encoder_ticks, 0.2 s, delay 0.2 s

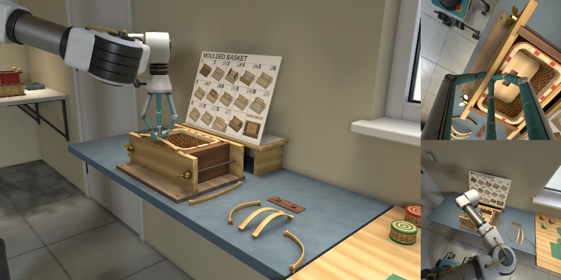R joints 57 59 -64 115 74 -95 58, 507 -301 150, -3 0 -100, 99 -11 -3, 10, tips 0 -18 199, 6 5 199, -7 5 199. Torso joints 451. Base. Camera -231 -1215 483, 70 65 -28, 68 -73 0
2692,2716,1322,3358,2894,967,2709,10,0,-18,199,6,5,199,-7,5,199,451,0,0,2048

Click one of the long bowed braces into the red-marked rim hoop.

2739,2664,1332,3270,2907,931,2668,0,0,-13,198,5,0,198,-6,3,198,451,0,0,2048
